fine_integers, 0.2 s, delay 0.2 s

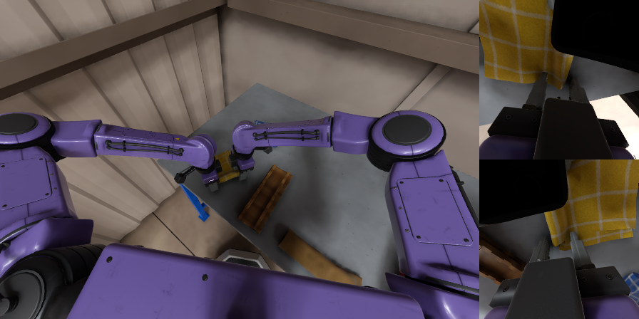R 450 60 16, -4 8 -100, 85 52 0, 40. L 390 157 15, 2 -3 -100, -85 -52 0, 41. Base. Head 9 56. Camera 120 11 601, 55 8 -83, 15 -99 0
44982,5975,1629,-15023,-26729,-696,4004,39044,15696,1511,27275,-15278,474,4142,0,0,0,1514,9783

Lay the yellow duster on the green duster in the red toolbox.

44887,5965,1421,-15024,-26730,-696,3707,39059,15703,1368,27282,-15279,495,3842,0,0,0,1512,9763
